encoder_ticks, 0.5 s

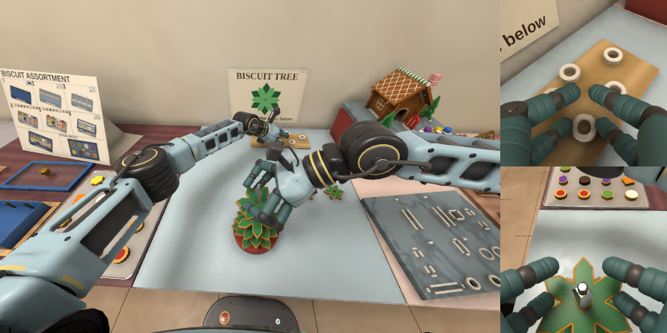R joints 108 56 -96 137 -62 40 -109, 316 15 162, -2 78 -63, 100 3 0, 33, tips 19 -27 116, 19 23 115, -19 34 118, -19 -34 118. L joints 79 3 -84 44 -90 33 -105, 701 -95 35, 52 -61 -60, -76 -65 0, 6, tips 19 12 128, 19 -10 128, -19 -18 130, -19 19 131. Torso joints 579. Base. Head 3 47. Camera 132 3 459, 68 4 -73, 5 -100 0
3277,2691,961,3604,1344,2503,811,33,19,-27,116,19,23,115,-19,34,118,-19,-34,118,2943,2079,1094,2554,1026,2428,853,6,19,12,128,19,-10,128,-19,-18,130,-19,19,131,579,0,0,2048,2082,2583

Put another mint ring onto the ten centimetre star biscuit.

3235,2691,891,3622,1252,2446,808,33,19,-27,116,19,23,115,-19,22,114,-19,-22,114,3002,2208,1101,2781,1027,2494,907,19,19,18,131,19,-17,131,-19,-18,131,-19,17,132,578,0,0,2048,2084,2583
